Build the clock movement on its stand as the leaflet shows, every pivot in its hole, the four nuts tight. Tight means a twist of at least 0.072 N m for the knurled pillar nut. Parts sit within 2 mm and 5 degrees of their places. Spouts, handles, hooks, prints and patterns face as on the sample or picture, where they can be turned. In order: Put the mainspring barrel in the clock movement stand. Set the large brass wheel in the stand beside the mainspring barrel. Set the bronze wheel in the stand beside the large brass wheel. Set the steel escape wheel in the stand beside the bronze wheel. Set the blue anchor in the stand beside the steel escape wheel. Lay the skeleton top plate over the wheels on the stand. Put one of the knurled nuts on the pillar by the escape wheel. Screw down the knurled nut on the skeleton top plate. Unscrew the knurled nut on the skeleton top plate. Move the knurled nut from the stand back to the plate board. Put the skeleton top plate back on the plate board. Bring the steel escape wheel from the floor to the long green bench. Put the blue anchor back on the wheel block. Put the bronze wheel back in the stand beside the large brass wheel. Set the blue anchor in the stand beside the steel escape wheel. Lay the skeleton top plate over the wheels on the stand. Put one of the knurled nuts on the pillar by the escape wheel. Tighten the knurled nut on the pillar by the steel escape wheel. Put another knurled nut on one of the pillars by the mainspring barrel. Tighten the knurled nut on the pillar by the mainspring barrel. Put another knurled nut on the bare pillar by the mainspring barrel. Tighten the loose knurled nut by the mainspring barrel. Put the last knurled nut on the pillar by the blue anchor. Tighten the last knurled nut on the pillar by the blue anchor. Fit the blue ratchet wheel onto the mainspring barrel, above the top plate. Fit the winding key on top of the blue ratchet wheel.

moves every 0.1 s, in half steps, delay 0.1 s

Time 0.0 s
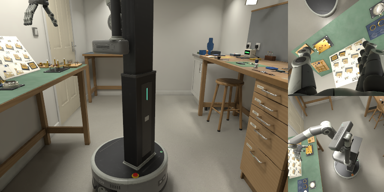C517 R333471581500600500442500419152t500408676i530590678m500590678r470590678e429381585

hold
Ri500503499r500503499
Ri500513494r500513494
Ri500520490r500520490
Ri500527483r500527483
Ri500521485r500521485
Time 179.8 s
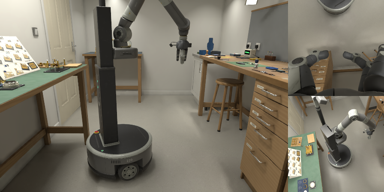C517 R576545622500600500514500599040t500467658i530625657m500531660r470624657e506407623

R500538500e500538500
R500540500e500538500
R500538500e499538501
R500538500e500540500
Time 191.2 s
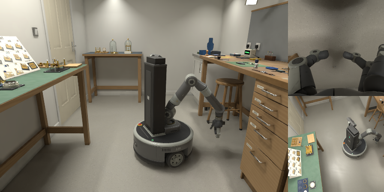C517 R685725664500600500515500599040t500467658i530625657m500531660r470624657e614587667

B557500500
B552500500
B547500500
B542500499
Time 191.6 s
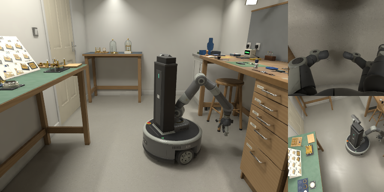C517 R707725672500600500515500599040t500467658i530625657m500531660r470624657e636587675

B536500499
B529500500
B523500500
B516500500
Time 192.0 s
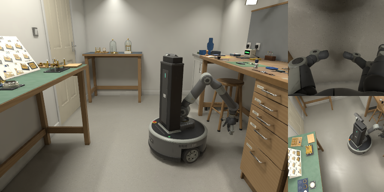C517 R720725677500600500515500599040t500467658i530625657m500531660r470624657e649587680

B509500500
hold
hold
R510504487500512500500t500502500m500498500
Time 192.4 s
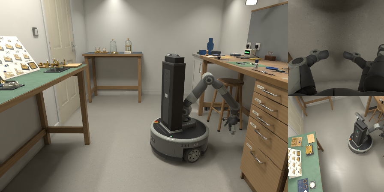C517 R722725678500600500515500599040t500467658i530625657m500531660r470624657e651587681

R522510476500528500500t500504499i500498502m500497499r500499501
R527514468500540500500t500501500i500500501m500499500r500500499
R532516464500550500500t500501500m500499500
R532516464500554500500r500501499
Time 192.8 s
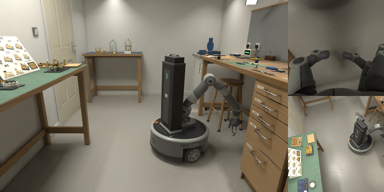C517 R728728671500600500544500590036t500469658i530625657m500529660r470623657e657590679

R530514468500552500500
R527514468499552499500i500501499
R525516471499554499500
R523518472500554500500
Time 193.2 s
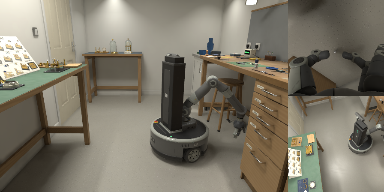C517 R734731664500600500576500565035t500469658i530623658m500528660r470625657e663595679

R522520473500554500500i500502498
R520522475499552499500
R520522475499552499500
R519526476501552499500
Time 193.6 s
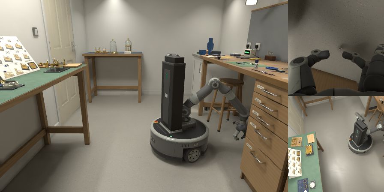C517 R739736659499600500596501528035t500470658i530623659m500528660r470625657e669600680

R517528478501552499500
R516532476499554499500i500503497
R519534476499554499500
R520538475500552500500
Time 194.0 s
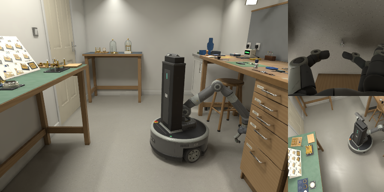C517 R743743653500600500599500486035t500470658i530623659m500528660r470625657e676606680

R519538473500550500500
R517534478499542499500
R514526480499530499500
R506516489500516500500
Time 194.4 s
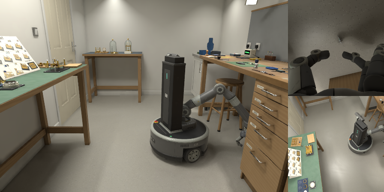C517 R746750648499600500590500455035t500470658i530622659m500528660r470625657e682613680

hold
R500500500
hold
R500500500499504499500
R500500500499528499500
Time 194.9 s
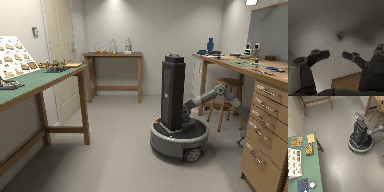C517 R747751648500600500588500453035t500470658i530622659m500528660r470625657e683614680

R501500501500556500500
R503502503499570501500
R504502501497574503500
R504504501497576503500
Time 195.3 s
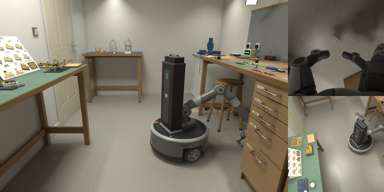C517 R747751648499600499560500420035t500470658i530622659m500528660r470625657e685616687

R504506501497578503500
R507506502497576506500
R507510502497576508500
R507512502498576510500
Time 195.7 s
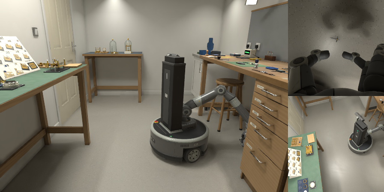C517 R748753648494600499505499400035t500470658i530622659m500528660r470625657e690623694

R507514502501576510500
R507516502503576511500
R506520500504576513500
R506524500505576511500
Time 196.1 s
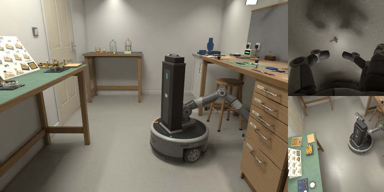C517 R750756649486599505448498415035t500470658i530622659m500528660r470625657e695633696

R506526497508574511500
R503528497511574511500
R501530496515574510500
R500530497515568507500
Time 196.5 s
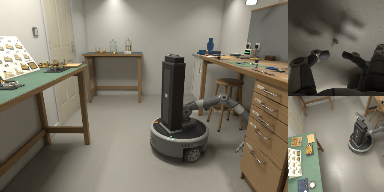C517 R750762649484597521410495457035t500470658i530622659m500528660r470625657e699644689

R500528497514556506500
R501516499508532503500
R499504499503510500500
hold
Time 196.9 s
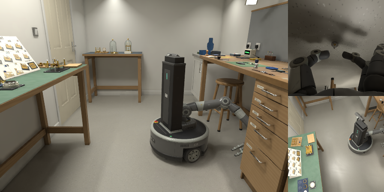C517 R751766649490594533401493490035t500470658i530622659m500528660r470625657e699647685

hold
R501516499500496500500
R503532500500494500500
R500538500
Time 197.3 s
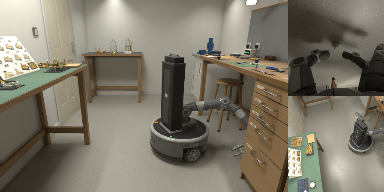C517 R751769649490594533401493488035t500470658i530622659m500528660r470625657e700650684

R500534500500498500500
R500530500
R500522500
R500512500
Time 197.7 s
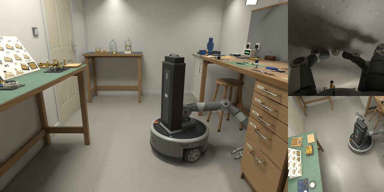C517 R751776648489594533401493487035t500470658i530622659m500528660r470625657e701655683

hold
hold
Rt500504501i500502498m500495500
hold
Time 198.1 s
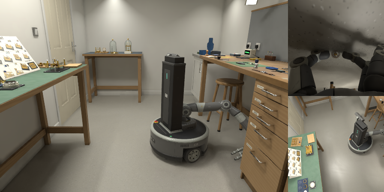C517 R751777649489594533401493487033t500470658i530622659m500527660r470625657e701655683

R500500500500500500500t500504500m500495500
R499502501t500504500i500503497m500495500
Rm500495500
Rt500503500m500495500
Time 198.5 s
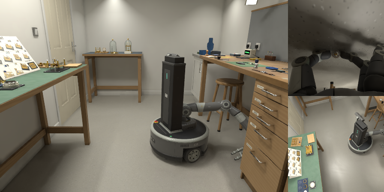C517 R751777649489594533401494487023t500474658i530621660m500521660r470625657e701655683

Rt500503500m500495500
Rt500499500m500499500
Rt500501499i500502498m500497498r500497503
Rt500502498i500497502m500496497r500493506
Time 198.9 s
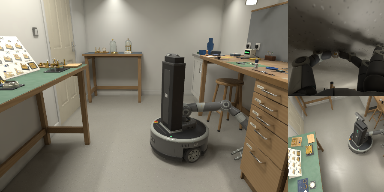C517 R751777649489594533401493487020t500475658i530621660m500519660r470624657e701655683

R500496500t500504499i500495504m500495498r500493506
R500488500i500494505r500492506
R501478501i500495504r500492506
R500468500i500497502r500492506
